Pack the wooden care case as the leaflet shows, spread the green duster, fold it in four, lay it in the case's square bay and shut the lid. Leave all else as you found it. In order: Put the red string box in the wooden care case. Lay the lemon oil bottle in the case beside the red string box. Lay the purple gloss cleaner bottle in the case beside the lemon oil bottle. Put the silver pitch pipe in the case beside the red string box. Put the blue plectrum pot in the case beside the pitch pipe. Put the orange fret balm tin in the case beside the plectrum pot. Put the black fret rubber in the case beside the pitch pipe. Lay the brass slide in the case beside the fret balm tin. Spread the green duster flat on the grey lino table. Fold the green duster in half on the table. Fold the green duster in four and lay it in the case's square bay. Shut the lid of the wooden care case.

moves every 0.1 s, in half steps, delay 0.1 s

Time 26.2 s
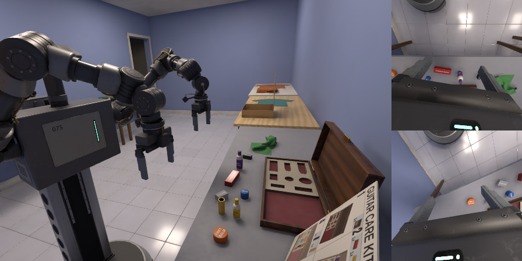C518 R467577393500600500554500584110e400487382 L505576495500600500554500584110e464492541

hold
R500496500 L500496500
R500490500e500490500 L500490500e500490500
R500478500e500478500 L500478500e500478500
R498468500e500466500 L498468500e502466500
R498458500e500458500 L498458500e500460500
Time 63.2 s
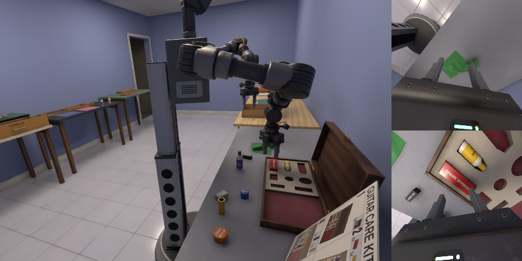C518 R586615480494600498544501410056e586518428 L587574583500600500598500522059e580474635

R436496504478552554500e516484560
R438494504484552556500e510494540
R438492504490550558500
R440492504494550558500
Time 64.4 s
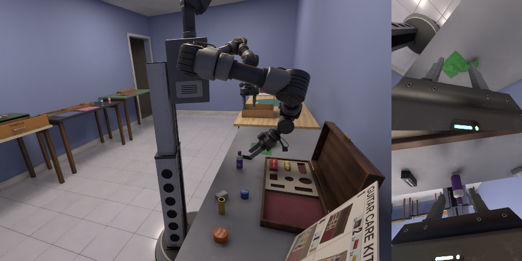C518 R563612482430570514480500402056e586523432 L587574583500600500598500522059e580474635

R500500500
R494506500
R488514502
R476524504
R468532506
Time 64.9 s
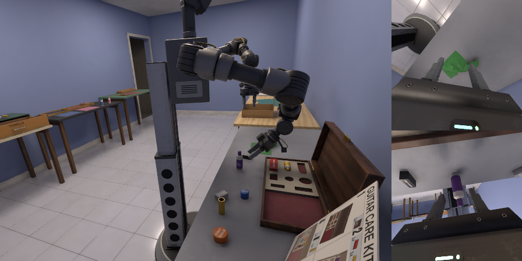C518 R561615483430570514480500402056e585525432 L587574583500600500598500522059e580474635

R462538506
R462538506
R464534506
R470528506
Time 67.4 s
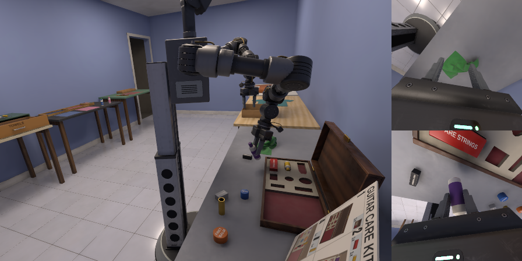C518 R576610481481598494534501406031e589509433 L587574583500600500598500522059e581474635

R618500485530448448500e481484418
R618500483536448452500e465498390
R618502485540448454500e451512376
R616512483544450458500
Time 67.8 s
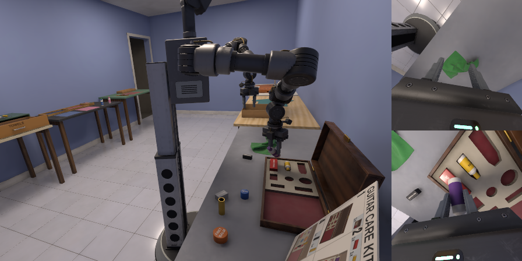C518 R599610479514598514566501425031e584508415 L587574583500600500598500522059e580474635

R610524483548450462500
R600544483550450466500
R586556485548452470500
R564552488540462476500
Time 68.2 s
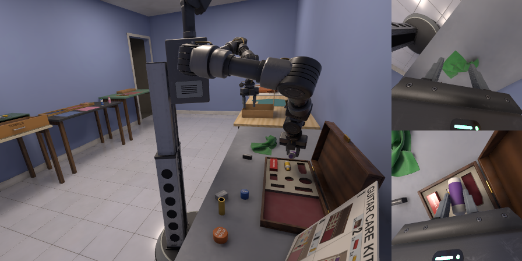C518 R619616476525584549587502451031e574520402 L587574583500600500598500522059e580474635

R542538490528474484500
R520520494516488492500
R506508498
hold
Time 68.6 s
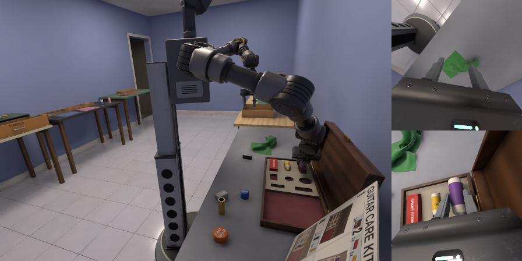C518 R627622475524572565594500466031e572527403 L587575583500600500598500522059e580474635

hold
hold
R500506500
R500510500
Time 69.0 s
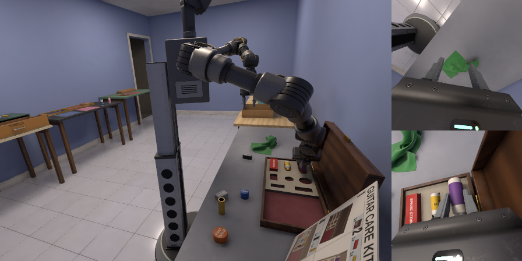C518 R627622475524572565594500465031e572528403 L587574583500600500598500522059e580474635

R500516500
R500520500
R498520500
R498514500
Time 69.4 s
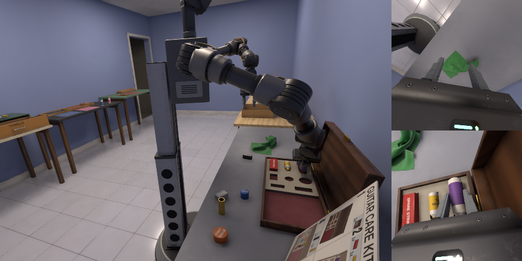C518 R627626475524572566594500466031e572531405 L587574583500600500598500522059e580474635

R500506500
hold
R500500500
hold
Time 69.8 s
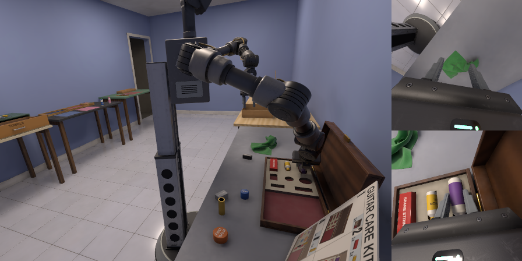C518 R627627475524572565594500465031e572531406 L587574583500600500598500522059e580474635

hold
R500500500500498500510
R500500500500498500507
hold
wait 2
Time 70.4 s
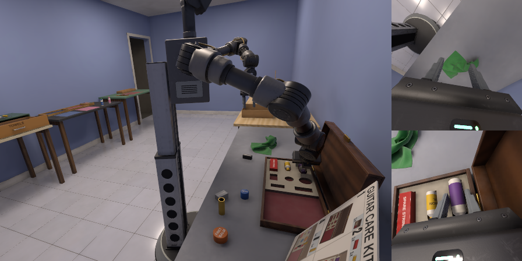C518 R627627475523572566594500466038e572531406 L587574583500600500598500522059e580474635

hold
R498494500
R498486500
R492470496498502500500
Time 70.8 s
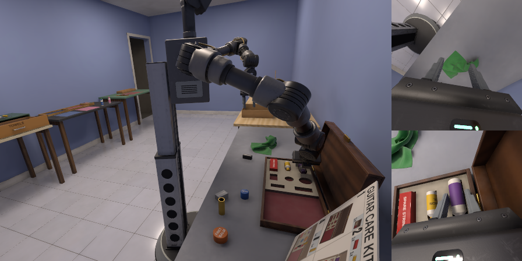C518 R627627475523572566594500466038e572530405 L587574583500600500598500522059e580474635

R480454490492504502500
R454450478480510508500
R422458467468514514500e498424458
R394472455458518518516e498426464
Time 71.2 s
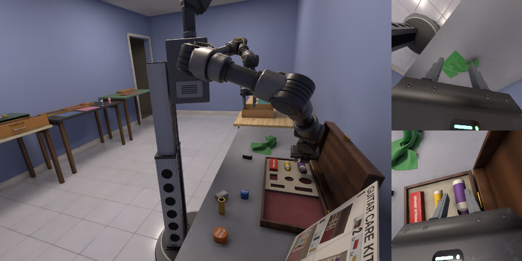C518 R621619472524578558592500462038e571520398 L587575583500600500598500522059e580474635

R376488445454522522500
R368498441452522526500e498472488
R366502441452522528500
R368502441454522528500
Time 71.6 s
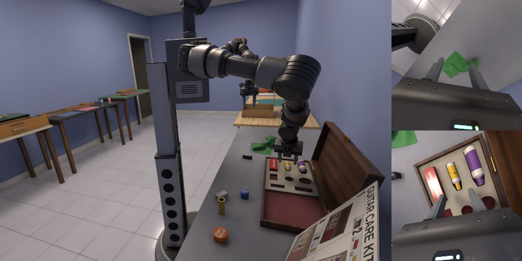C518 R597616462517594530586500449054e571512394 L587574583500600500598500522059e580474635

R368502439458524528500
R368500439466524524500e504514510
R366500439476524518500
R364502439488524512500e454538456
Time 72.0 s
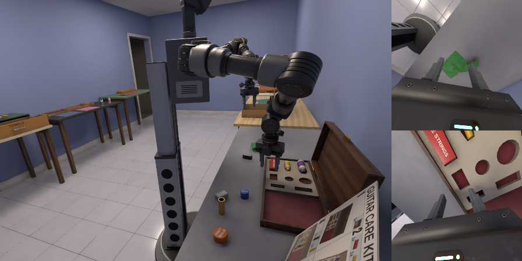C518 R572616451504600504577500436054e571513395 L587575583500600500598500522059e580474635

R364502439494522506500e434544441
R364506439498522502500e417542429
R368510443500524502500e401542427
R372520445500524502500e377544421
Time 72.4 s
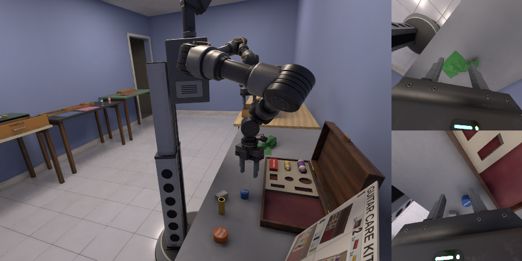C518 R546617439501600500566500425054e556521382 L587574583500600500598500522059e580474635

R378530449500522502500
R400534457500518500500
R426530467500514500500
R458520478
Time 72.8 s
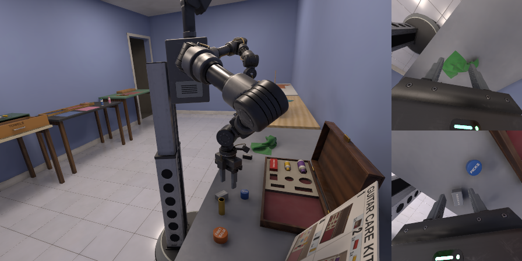C518 R524622430500600500555500417054e532527370 L587574583500600500598500522059e580474635

R484508492
hold
hold
R500500500
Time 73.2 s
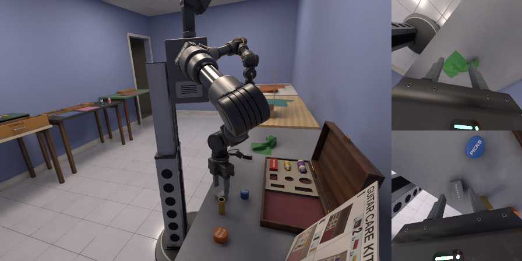C518 R520624428500600500554500416054e528526368 L587574583500600500598500522059e580474635

hold
hold
R500506500500502500500
R502514498
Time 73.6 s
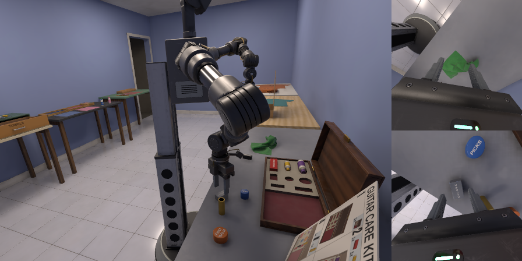C518 R520624428500600500554500416054e527526368 L587574583500600500598500522059e580474635

R502526498500502500500
R500532498
R498528500
R500518500
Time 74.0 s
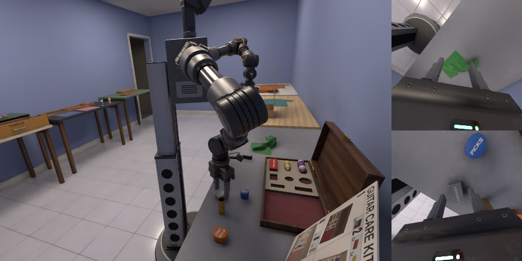C518 R520629427500600500552500415054e526529368 L587574583500600500598500522059e580474635

R500508500
R500502500500502500460
R500500500500502500460
R500500500500500500460
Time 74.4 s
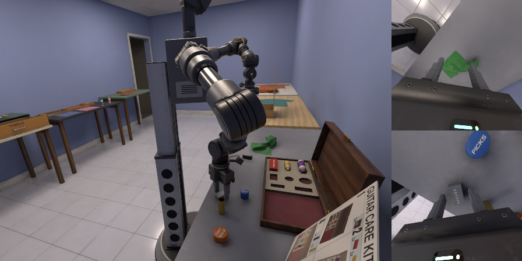C518 R520631427500600500552500415048e526529368 L587574583500600500598500522059e580474635

R500500500500500500460
hold
hold
R500498500
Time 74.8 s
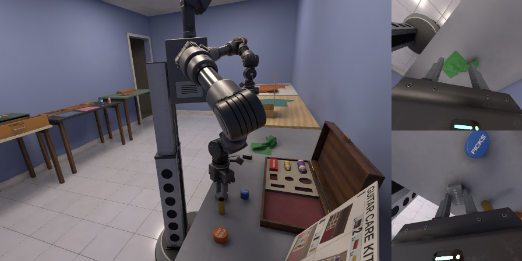C518 R520631427500600500552500415029e526529369 L587574583500600500598500522059e580474635

R500490502
R506480504500498500500
R522466518500492500500
R542456532500484500500
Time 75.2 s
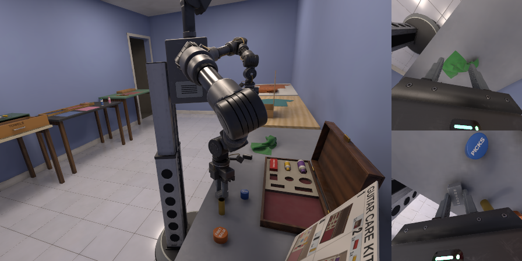C518 R522627429500600501553501415029e528528369 L587574583500600500598500522059e580474635

R566454549500476500500e628496561
R588458557498470500500
R604470559498466500500
R614480555498466500500
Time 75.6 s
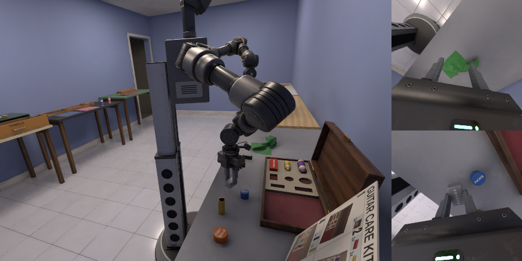C518 R537619439500600501568501427029e552527381 L587575583500600500598500522059e580474635

R618492551498466500500
R618498549498466500500
R618506547500466500500e558480556
R618512543500466500500e550482552
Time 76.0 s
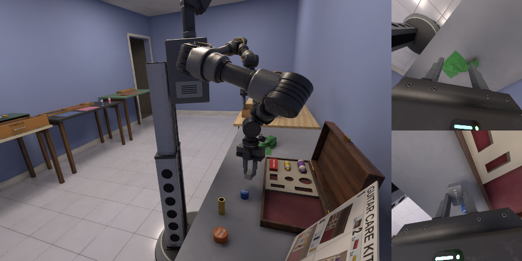C518 R560619448500600500583500444029e567523394 L587574583500600500598500522059e580474635

R618518535500466498500e540488548
R610522527500470498500e532496542
R586518519502476498500e522500534
R558512512502484500500e516498524
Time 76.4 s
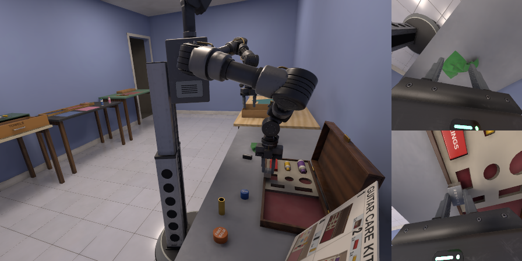C518 R581623454500600500593500462029e574521402 L587575583500600500598500522059e580474635

R530504506
R510502502500498498500
R500500500
hold
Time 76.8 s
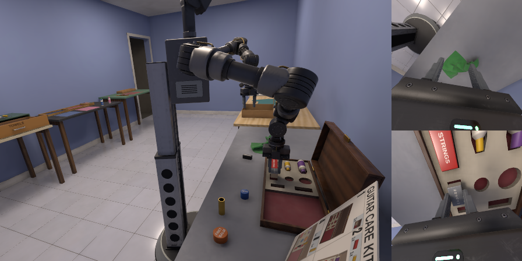C518 R585623455500600500594500465029e575521404 L587574583500600500598500522059e580474635

hold
R500506500
R500512500
R498520500500498502500
R498522500
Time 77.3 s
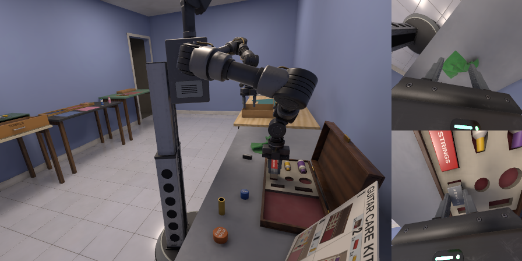C518 R585625455500600500594500465029e575522404 L587574583500600500598500522059e580474635

R500520500500500500500
R500516500
hold
hold
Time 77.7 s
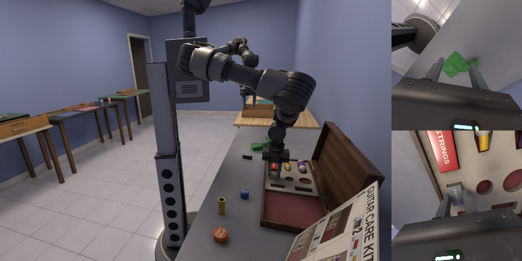C518 R584629455500600500594500466029e575525405 L587574583500600500598500522059e580474635

R500500500
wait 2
R500500500500500500510
R500500500500500500507
hold
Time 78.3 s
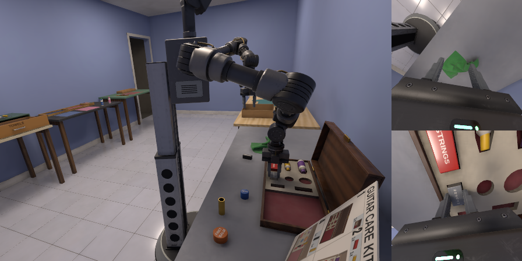C518 R584629455500600500594500466039e575525405 L587574583500600500598500522059e580474635

hold
R500494500
R500486498
R492470494
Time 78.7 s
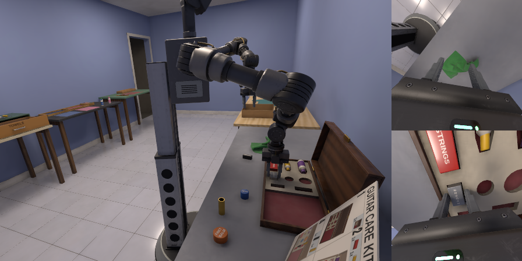C518 R585628455500600500594500466036e575524405 L587574583500600500598500522059e580474635

R478456484500504500500
R452454468500508500500
R424464447500514500500
R395480431500516500522
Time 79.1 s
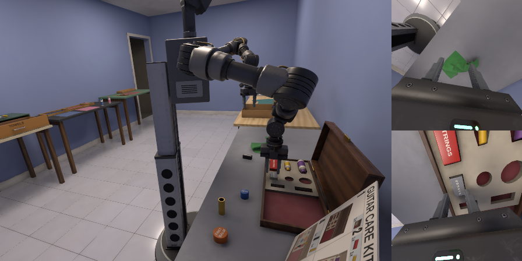C518 R579620451500600500593500463036e571519397 L587575583500600500598500522059e580474635

R381492419500520500500
R379502419500520502500
R385510423500520502500e403502417
R406516437500516500500e411502433
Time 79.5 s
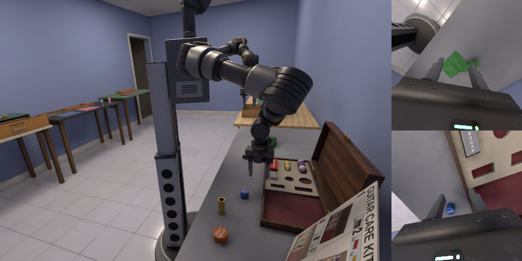C518 R556619436500600500587500451058e553520380 L587574583500600500598500522059e580474635

R432520455500512500500
R462516472500508500500
R484508488
hold
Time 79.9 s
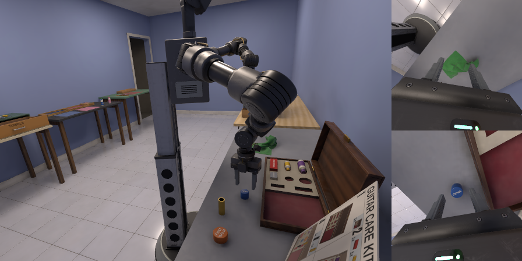C518 R544622427500600500583500444058e543521373 L587574583500600500598500522059e580474635

hold
R500500500
hold
R500508500
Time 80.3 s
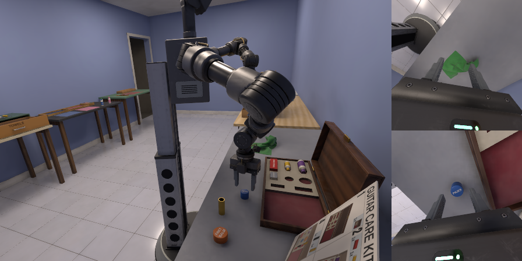C518 R544622427500600500583500444058e543521373 L587574583500600500598500522059e580474635

R500518500
R500530500
R502536500
R500532500
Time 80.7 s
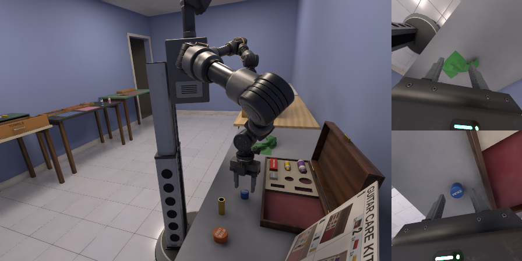C518 R544626427500600500583500444058e542524374 L587574583500600500598500522059e580474635

R500520500
R500510500
R500502500500500500460
R500500500500500500460
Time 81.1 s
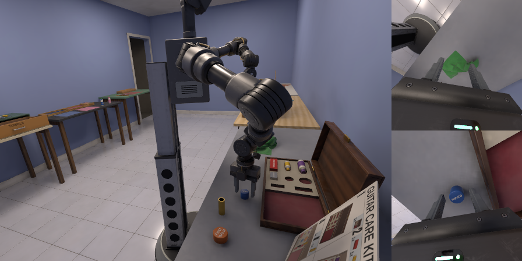C518 R544630427500600500583500444058e542525374 L587574583500600500598500522059e580474635

R500498500500500500460
R500500500500500500460
R500500500500500500460
hold
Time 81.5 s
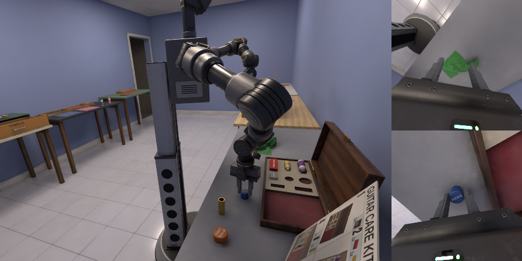C518 R544630427500600500583500444032e542525374 L587574583500600500598500522059e580474635

R500498502
R502488502
R508476504
R528454510
